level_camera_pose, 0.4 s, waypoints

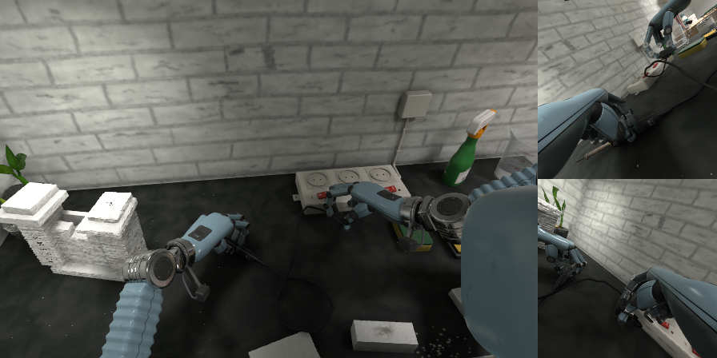R 165 551 506, -31 95 4, -55 -22 81, 30, tips 16 66 126, 26 112 128, 7 113 127, -10 65 58, -22 62 51. L -87 620 487, 18 96 20, -49 26 -83, 12, tips 15 -73 126, 26 -101 127, 6 -103 127, -10 -62 60, -22 -62 52. Camera 642, 0 65 76, 100 0 0
R541638377469595504445478581030t500500500i500500500m500500500r500500500l500500500 L478655372518596520451526417012t500500500i500500500m500500500r500500500l500500500

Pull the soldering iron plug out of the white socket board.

R540647363505600493486508599014t502516497i498485497m500486495l501500500 L478655370516596521458526413000t502483493i498510498m499511497r500499499l500499499
